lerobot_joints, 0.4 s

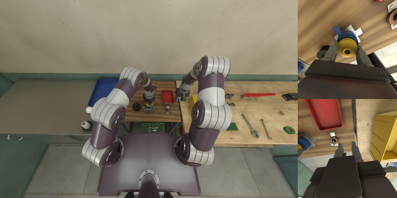R joints 9 33 23 96 1 28 -10, 452 -249 141, 0 1 -100, 1 -100 -1, 28. L joints -26 44 27 81 -1 28 162, 447 0 79, 0 1 -100, -71 -70 0, 57. Torso joints 870. Base. Head 0 57. Camera 13 -1 832, 54 0 -84, 0 -100 0
{"right_j1.pos": 8.8, "right_j2.pos": 32.8, "right_j3.pos": 22.7, "right_j4.pos": 96.3, "right_j5.pos": 0.5, "right_j6.pos": 28.4, "right_j7.pos": -9.9, "right_grip.pos": 30, "left_j1.pos": -26.3, "left_j2.pos": 44.2, "left_j3.pos": 26.7, "left_j4.pos": 81.2, "left_j5.pos": -0.8, "left_j6.pos": 27.9, "left_j7.pos": 161.5, "left_grip.pos": 60, "t1.pos": 870.1, "forward.pos": 0.0, "left.pos": 0.0, "turn_left.pos": 0.0, "pan.pos": 0.1, "tilt.pos": 57.3}

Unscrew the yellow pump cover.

{"right_j1.pos": 8.8, "right_j2.pos": 32.8, "right_j3.pos": 22.7, "right_j4.pos": 96.2, "right_j5.pos": 0.6, "right_j6.pos": 28.4, "right_j7.pos": -9.9, "right_grip.pos": 30, "left_j1.pos": -26.1, "left_j2.pos": 44.1, "left_j3.pos": 26.8, "left_j4.pos": 81.3, "left_j5.pos": 0.0, "left_j6.pos": 27.7, "left_j7.pos": 160.6, "left_grip.pos": 76, "t1.pos": 870.1, "forward.pos": 0.0, "left.pos": 0.0, "turn_left.pos": 0.0, "pan.pos": 0.1, "tilt.pos": 57.3}
